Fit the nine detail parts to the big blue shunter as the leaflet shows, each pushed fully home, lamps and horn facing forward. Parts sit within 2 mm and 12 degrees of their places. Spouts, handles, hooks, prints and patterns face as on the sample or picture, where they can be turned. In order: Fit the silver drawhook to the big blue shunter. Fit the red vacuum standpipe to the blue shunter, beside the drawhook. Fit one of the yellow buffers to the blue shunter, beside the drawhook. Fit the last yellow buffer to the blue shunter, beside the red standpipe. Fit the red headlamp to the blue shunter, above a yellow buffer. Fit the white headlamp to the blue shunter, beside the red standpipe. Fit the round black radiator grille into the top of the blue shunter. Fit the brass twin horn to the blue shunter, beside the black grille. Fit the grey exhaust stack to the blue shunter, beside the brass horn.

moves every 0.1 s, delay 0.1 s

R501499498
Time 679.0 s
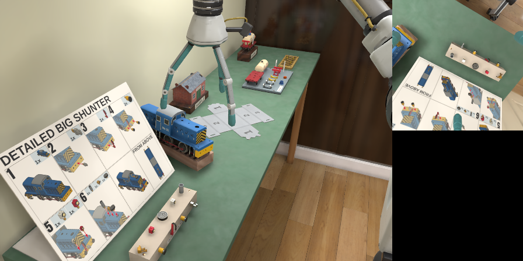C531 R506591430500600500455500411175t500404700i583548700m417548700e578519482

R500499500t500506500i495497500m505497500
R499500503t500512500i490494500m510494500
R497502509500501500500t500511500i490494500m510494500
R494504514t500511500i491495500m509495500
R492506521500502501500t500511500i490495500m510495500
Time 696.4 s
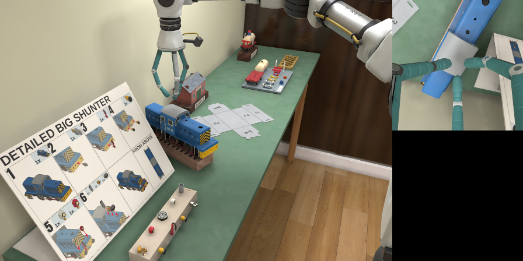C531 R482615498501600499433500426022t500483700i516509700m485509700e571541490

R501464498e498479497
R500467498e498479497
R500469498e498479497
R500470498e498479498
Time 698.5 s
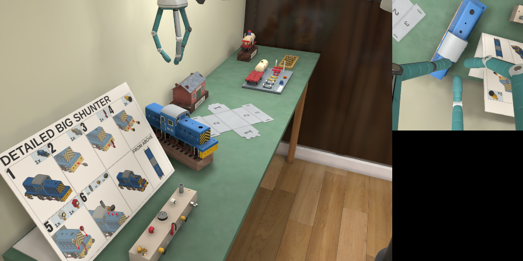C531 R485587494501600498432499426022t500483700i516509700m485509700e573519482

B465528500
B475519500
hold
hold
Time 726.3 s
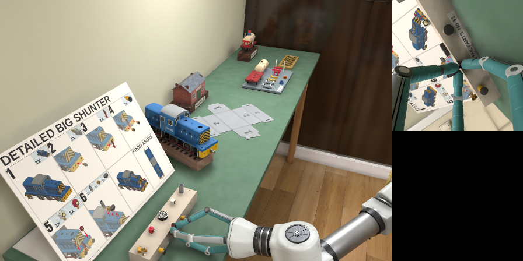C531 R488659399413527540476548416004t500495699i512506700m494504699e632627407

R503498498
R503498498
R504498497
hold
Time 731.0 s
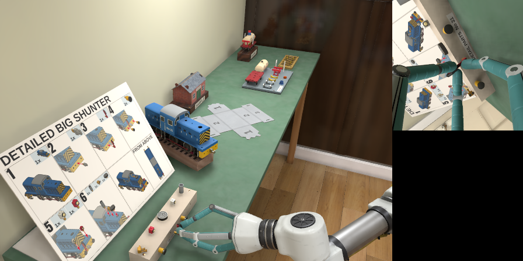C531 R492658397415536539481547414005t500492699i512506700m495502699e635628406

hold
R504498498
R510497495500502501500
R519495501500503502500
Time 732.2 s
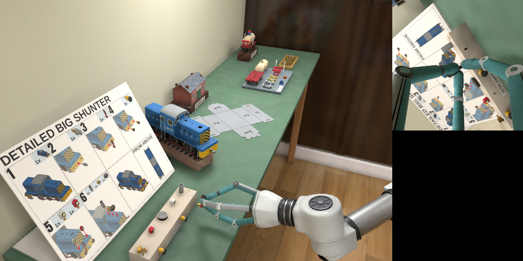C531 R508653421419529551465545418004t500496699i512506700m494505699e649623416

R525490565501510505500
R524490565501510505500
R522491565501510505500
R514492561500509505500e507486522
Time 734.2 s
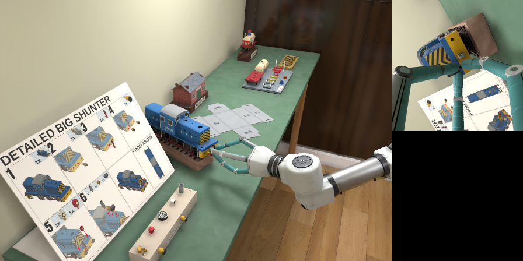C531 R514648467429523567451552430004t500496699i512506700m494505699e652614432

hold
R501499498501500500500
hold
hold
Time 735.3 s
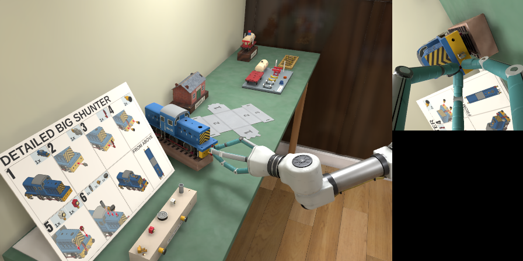C531 R514648467430523567451553431004t500496699i512506700m494505699e652614432

R498499501
R498498500
R498498501
R498498501t500500499
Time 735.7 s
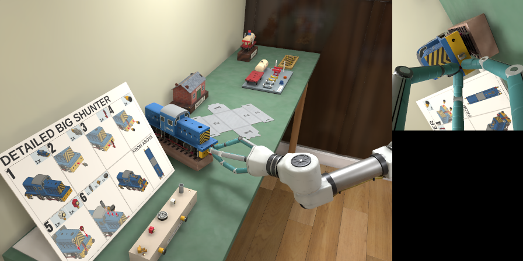C531 R514648467430523567451553431004t500496699i512506700m494504699e651614432

Rm505493497
Rt500502498
Rt500506498i501502501
Rt500508497
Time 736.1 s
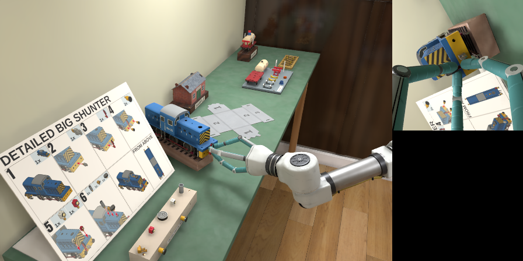C531 R513648468430523567451553431005t500493699i512505699m494503699e651614432

Rt500509497
hold
R500499499501500503500
R500500499502500508500
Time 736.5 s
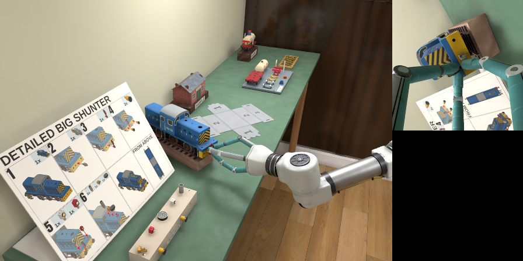C531 R513648468430523567451553431004t500496698i512506700m494505699e651614432

R499502499503500512500
R499502500504500513500
R497501501503500510500t500500501
R496499502
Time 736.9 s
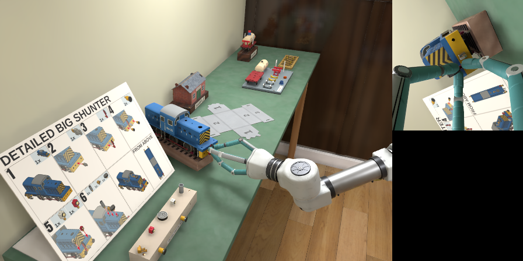C531 R513648468428515568446550432005t500496698i513506699m494505699e651615431

R495498503501500503500t500502500
R495498503t500505499i499503501m505494497
R495498503t500507497
R494498504t500509496
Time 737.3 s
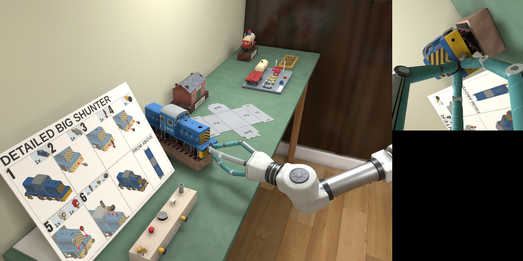C531 R512648468427510568444548433005t500494700i513505699m493504699e650615431

R494498504
R495498504
R494498504t500501499
Rt500502499
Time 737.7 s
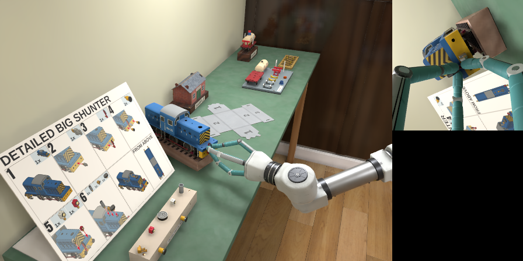C531 R512648469427510568444548432005t500495699i512505698m493504699e649615431

Rt500504498
Rt500506498
Rt500508498i500502502m505494498
Rt500509498
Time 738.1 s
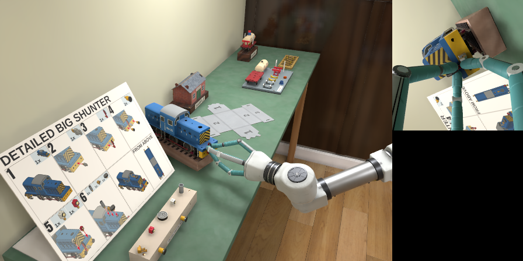C531 R512648469427511568444548432005t500494699i512505698m493503699e649615431

Rt500501500m504495499
R496498503t500500499i500500501m501498499
R497498502t500499499m500500499
R498498501t500499499i501501500m499501499
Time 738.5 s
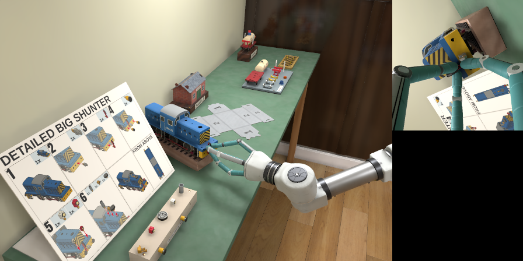C531 R511648469427510568444548432006t500493700i512504697m493503699e649615431

R499498500t500498500i502502501m498501500
R500498499t500498500i503502501m497501500
R502498498t500493500i506505501m494503500
R508498493501500500500t500491500i509508502m494504500
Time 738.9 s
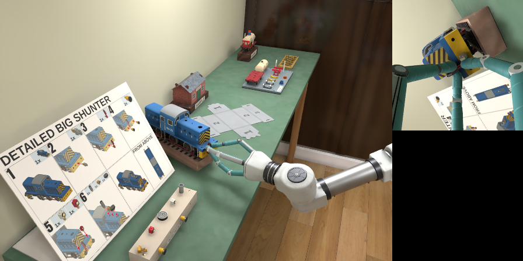C531 R511648469427510568444548433010t500491699i513505697m490505699e649615431

R514499486502499499500i510509503m496503501
R520500475506497495500i503503502m498502501
R521502465511494491500i498499501
R514505458515492488500i495497500
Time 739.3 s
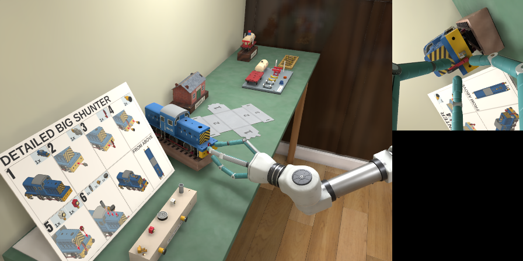C531 R514648466427510567445550433029t500482699i523513700m484509699e652615430

R504507454518490486500i495497500
R495509452518490485500i496498500e497503496
R490510451518490485500
R488510451518490485500
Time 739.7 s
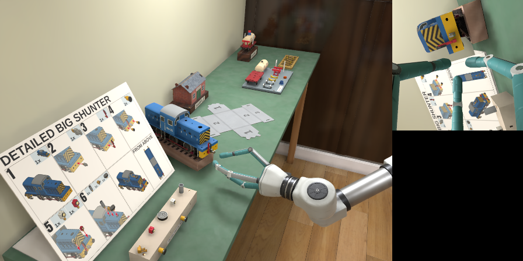C531 R517650452422509562459568439024t500482699i517510700m484509700e655615429

R488511451518490486500
R488511451518490485500
R488510452518490485500
R487510451518489485500
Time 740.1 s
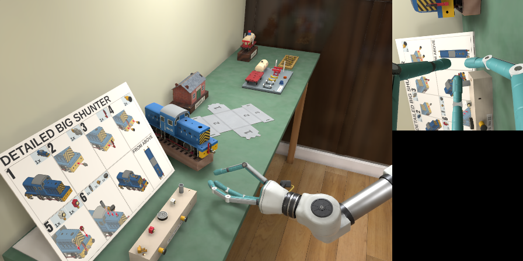C531 R513654437417511555478584450024t500482699i516509700m484509700e652618425

R487509452518489485500
R487510451518489486500
R486510453518490485500
R480512460518490485500
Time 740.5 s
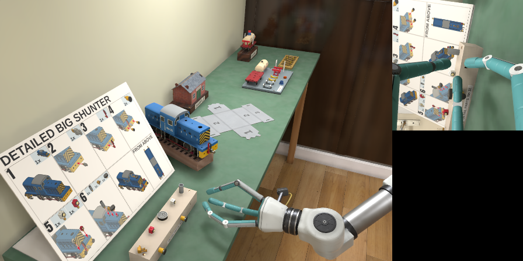C531 R509658421414514548497594467024t500482699i516509700m484509700e649621421

R473513470517490486500
R470511484514492488500
R471508496510494492500
R477505504506496495500
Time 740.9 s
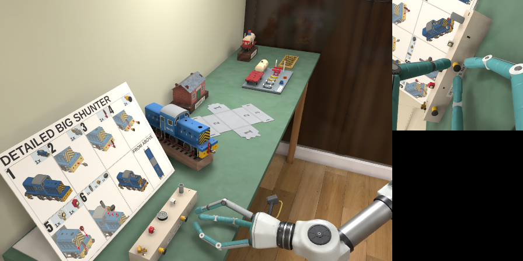C531 R501662410411519542514598486024t500482699i516509700m484509700e642624416

R482502506
R488500505
hold
hold
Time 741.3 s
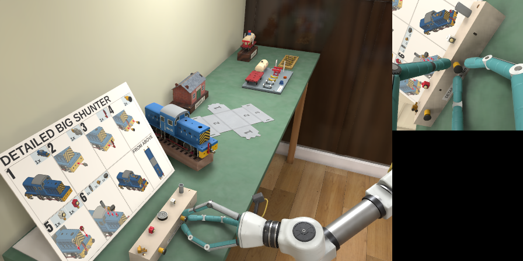C531 R494664411411521540519598492024t500482699i516509700m484509700e637624417

hold
hold
Rt500504501i495497500m505497500
hold
Rt500505500i494497500m505497500
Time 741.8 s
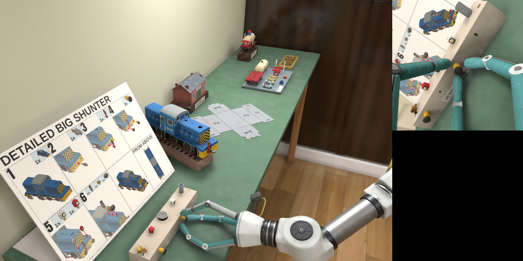C531 R494664412411521540519598491021t500483699i515509700m486508700e637624417

Rt500504500i495497500m504498500
hold
Ri497498499m503498500
Rt500502499i496498498m505497499
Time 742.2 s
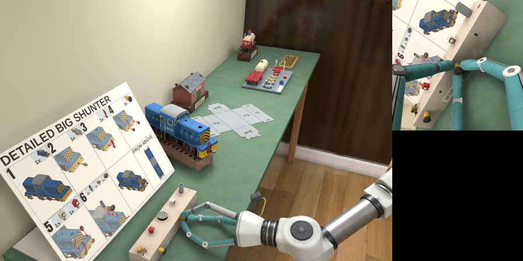C531 R494664412411521540519598491010t500488700i509505700m490505700e637624417

Rt500503498i494497497m507497498
Rt500504498i493497497m508496497
Rt500505498i492496497m509496497
Rt500505499i492496497m510496496
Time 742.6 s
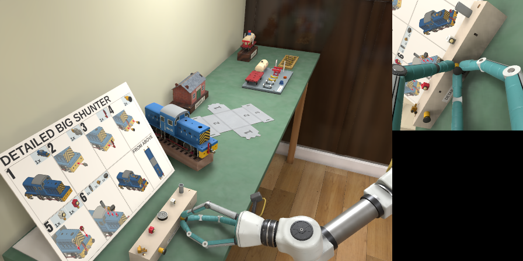C531 R494664412411521540519598491008t500489699i508505699m491505700e637624417

hold
hold
R504499497
R507499496
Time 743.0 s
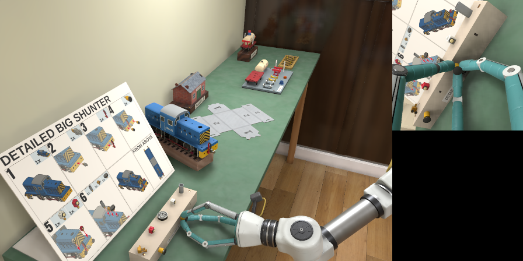C531 R494664412411521540519598491007t500489699i509504699m492505700e637624417

R510498494e507498503
R513497494500501500500e509498503
R521495495500502500500
R528491499501504501500
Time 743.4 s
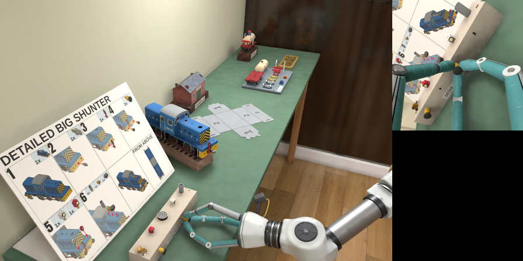C531 R496663411411521540519598491007t500489699i509504699m492505700e638624417

R533488517501506501500
R534487536502508502500
R532488554501509502500
R530489561502510502500
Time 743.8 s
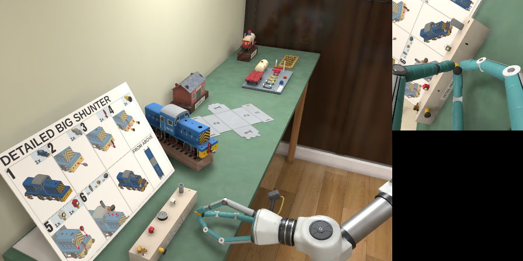C531 R506660415413520545518598491007t500489699i509504699m492505700e646622419

R528488565502510502500
R528488565502510502500
R528488565501510502500
R528488566501510502500e517479526
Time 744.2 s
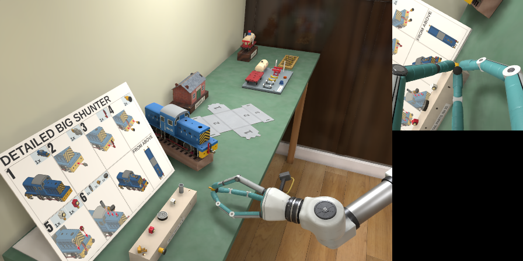C531 R515657436418517554515598491007t500489699i509504699m492505700e653616427

R527489566501511502500e515479525
R523488565502510502500
R510491559502510502500
R497493551502508502500
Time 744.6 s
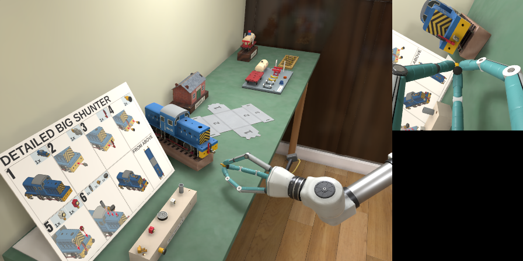C531 R524654457424515563512599490007t500489699i509504699m492505700e659610435

R487496538501506501500
R485497525
R489498513500502500500
hold
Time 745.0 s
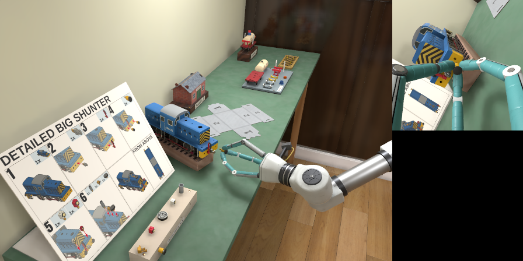C531 R522652472428513569510599491007t500489699i509504699m492505700e655609437

hold
hold
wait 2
R499499499
R499499500
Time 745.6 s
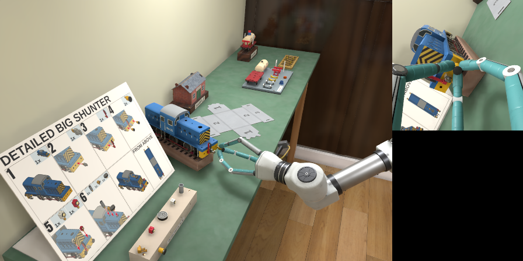C531 R521652474429513569509599491007t500489699i509504699m492505700e654610437

R498499500
R498499501
R498498501
R498498501
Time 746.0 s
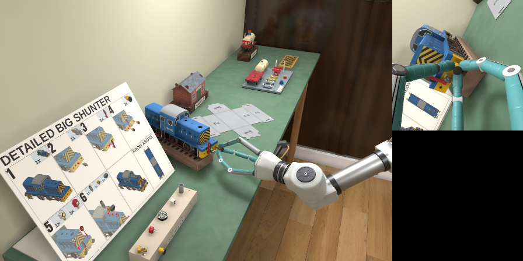C531 R520652474429513569510599491007t500489699i509504699m492505700e653610437

R498498501
R498499501
hold
hold
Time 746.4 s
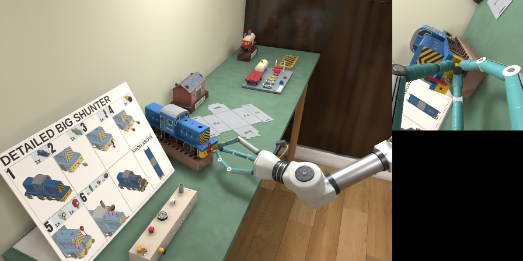C531 R519652475429513569510599491007t500489699i509504699m492505700e653610437

R500498500500499500500
hold
hold
R500499499
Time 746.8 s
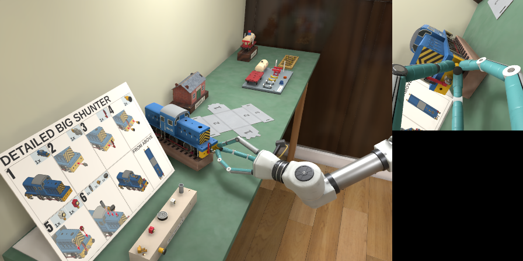C531 R519652475429513569510599491007t500489699i509504699m492505700e653610438

Rt500505498i493496497m507495497
Rt500512496i485492494m515491494
Rt500517493i478489490m521487490
hold
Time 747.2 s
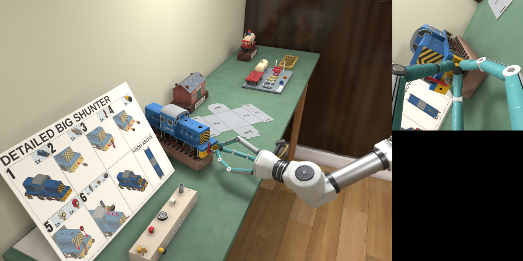C531 R519652475428513568510599491007t500489699i509504699m492505700e653610438

R499499499m521487490
R498498500t500515495i479488490
R497498502t500514495
R496498503
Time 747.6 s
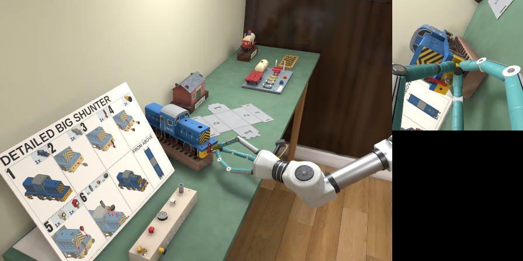C531 R519652475428513568510599491006t500491698i508505699m493505699e653610438

R496498504
R496498504
R495498504
R495498504
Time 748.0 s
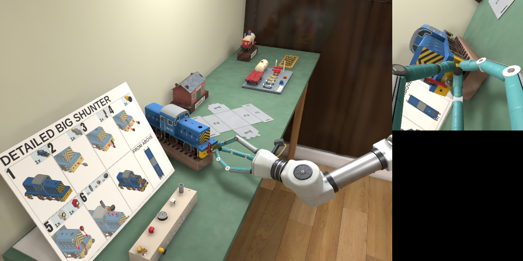C531 R518652476428513568510599491006t500491698i508504699m493505699e652610438

R495498504
hold
hold
R497498502t500511496i484491493m516490492
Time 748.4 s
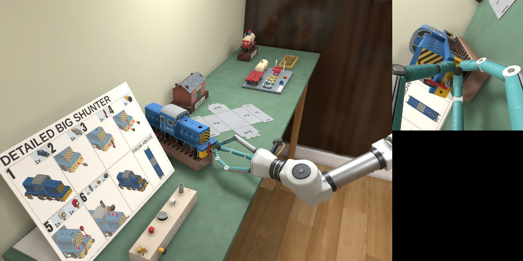C531 R518652476428513568510599491006t500491698i508505699m493505699e652610438

R498498501t500504499i494497498m506497498
R499498500t500499500i501500500m499500500
Rt500498500i501500500m499500500
R500498499t500498500i501501500m498500500
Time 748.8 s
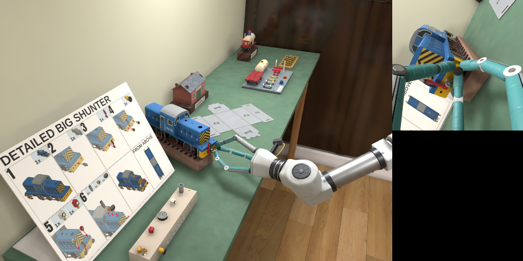C531 R518652476428513568510599491008t500490698i509505699m492506699e652610438

R502498497t500497500i501501500m498501500
R508498492t500493501i505503500m494503500
R514499485t500492501m494503500
R519500471500498500500t500496501
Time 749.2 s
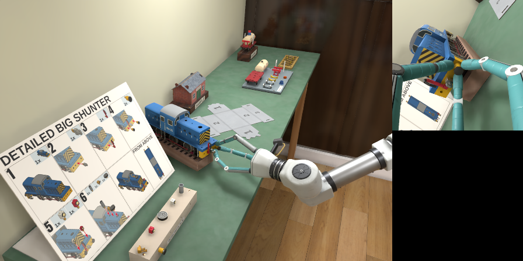C531 R518652476428513568510599491015t500486698i512507700m489507699e652610438

R518500458500496500500
R507502446500495499500
R493503438500494499500
R482505433499494499500
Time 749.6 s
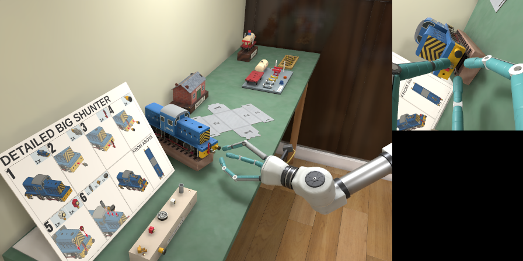C531 R523653465426514566510599491024t500481699i515509700m485509700e657610436

R477505431499493499500e484520476
R475505431499493499500e482519476
R475505431500493498500
R475505432500493499500
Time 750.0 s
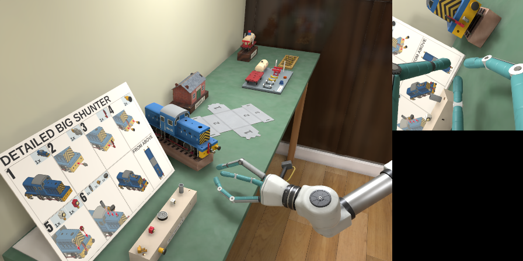C531 R517655444422515561512599490024t500481699i515509700m485509700e653616427

R475505431499493499500
R475505432499493499500
R475505431499492498500
R475505432499492498500
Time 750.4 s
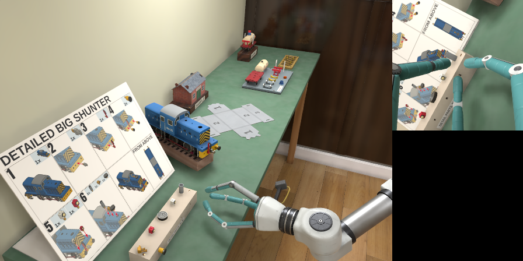C531 R508657422418517555514599491024t500481699i515509700m485509700e646623417

R475506431499492499500
R475506432499493499500
R474506433499493499500
R470507443499493498500
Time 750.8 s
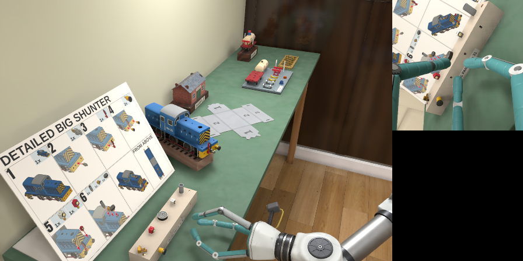C531 R500659400414519548516598491024t500481699i515509700m485509700e639627406

R465509457499494499500e466505481
R465508477499495499500
R469507493
R475504503
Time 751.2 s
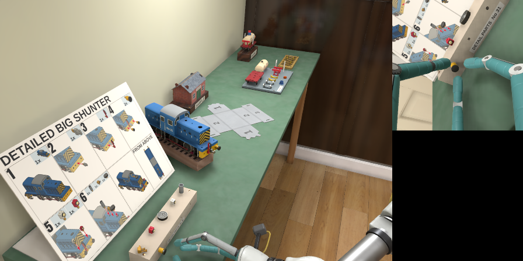C531 R490662385412520543518598491024t500481699i515509700m485509700e629629398

R481502506
R488501505500499500500
hold
hold
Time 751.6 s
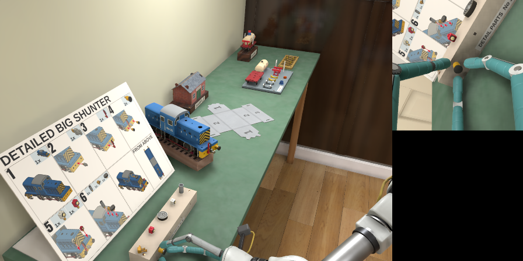C531 R483664386411521541519598491024t500481699i515509700m485509700e623629398

hold
hold
Rt500505500i495497500m505497500
hold
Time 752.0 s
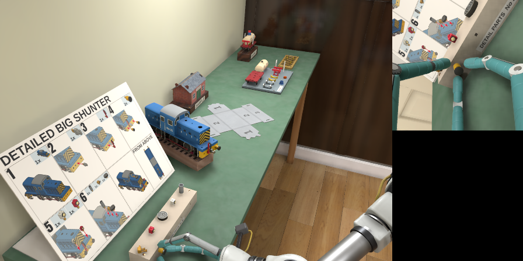C531 R482664386411521541519598491023t500482699i515509700m485509700e623629399

Rt500506500i495497500m505497500
Ri496498500m504497500
hold
Ri496498500m504498500
